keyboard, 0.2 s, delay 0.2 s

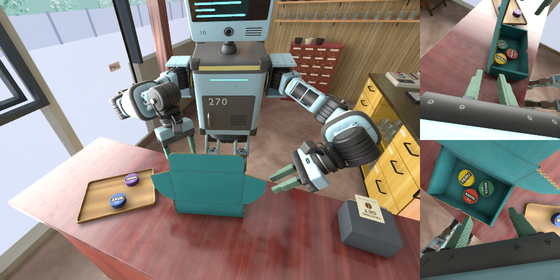R -107 426 465, 14 98 -17, -82 2 -57, 72. L 170 427 346, -74 67 6, 8 0 100, 30. Base. Camera 612, -2 61 79, 100 4 0

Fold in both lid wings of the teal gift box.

R> a19 r13 s10 q8
